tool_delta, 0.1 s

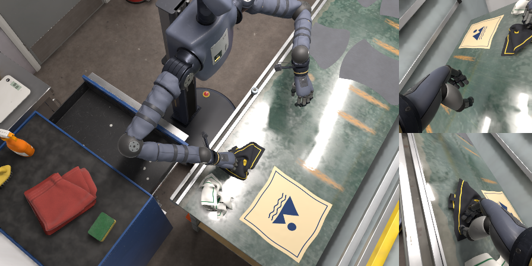R 101 1567 498, 4 100 0, 99 -4 13, 13, tips 15 34 123, 21 62 125, 4 63 125, -12 64 121, -27 66 109. L 414 1418 751, 0 100 0, -28 0 96, 35, tips 15 -22 124, 21 -71 125, 4 -72 125, -12 -73 121, -28 -74 109. Base. Camera 1581, -1 92 38, 100 2 0

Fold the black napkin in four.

R500499504501500500487t502520492i500488496m500495498r500495500l500495500 L500499500500500500499t500500500i500500500m500500500r500499500l500500500 B500500500
